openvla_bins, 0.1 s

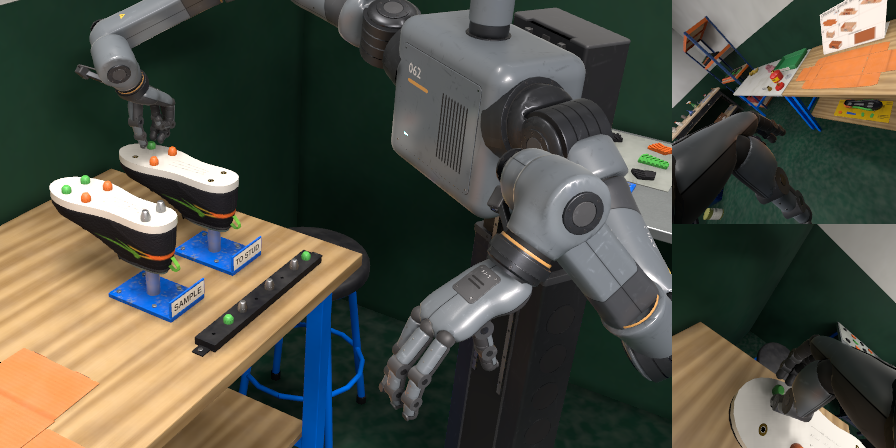R -380 -177 1857, -6 87 49, 52 -39 76, 22, tips 16 27 124, 25 66 125, 6 66 125, -13 40 67. L 112 157 950, -5 87 49, 89 -18 42, 96, tips 17 13 122, 29 -106 123, 6 -107 125, -18 -107 121. Base. Camera 978, 5 -87 -49

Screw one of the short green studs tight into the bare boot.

128 128 128 129 90 106 58 128 128 128 128 128 128 128 128 128 128 128 128 128 128 128 128 128 128 255 128 128 128 128 128 128 128 128 128 128 128 128 128 128 128
